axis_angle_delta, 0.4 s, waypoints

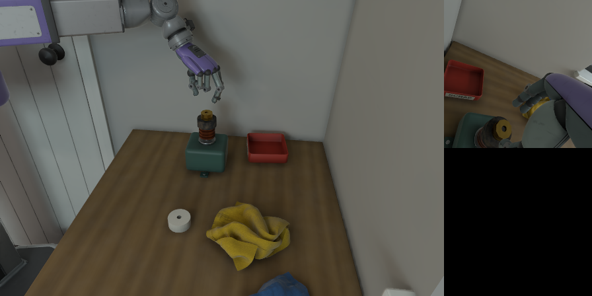R 571 443 982, 0 1 -100, 99 -12 0, 50, tips 15 15 122, 23 80 123, 6 80 123, -8 32 78, -18 32 70. Camera 938 -260 1353, -34 75 -57, 91 42 1

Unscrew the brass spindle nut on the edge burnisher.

position: 0.3 -0.5 -1.0; rotation: 0.00 0.00 -1.00 34.3; gripper: 5.0; thumb: 0.0 0.0 0.0; index: 0.1 0.0 0.0; middle: 0.0 0.0 0.0; ring: 0.0 0.0 0.0; little: 0.1 0.0 0.0
